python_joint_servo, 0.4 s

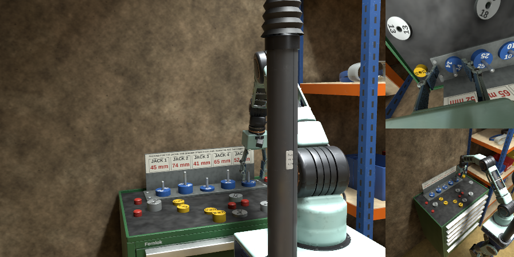R joints 5 44 -12 77 15 50 -22, 666 -126 59, 21 1 -98, -1 100 0, 70. Torso joints 421. Base. Camera -647 432 440, 96 -23 -13, -24 -97 -3
arm.servo_j([0.092, 0.760, -0.205, 1.337, 0.257, 0.867, -0.389])
arm.gripper.move(0.070)
torso.move(0.421)
base.move(0.000, 0.000, 0.000)

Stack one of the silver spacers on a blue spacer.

arm.servo_j([0.200, 0.617, -0.195, 1.576, 0.269, 0.776, -0.524])
arm.gripper.move(0.062)
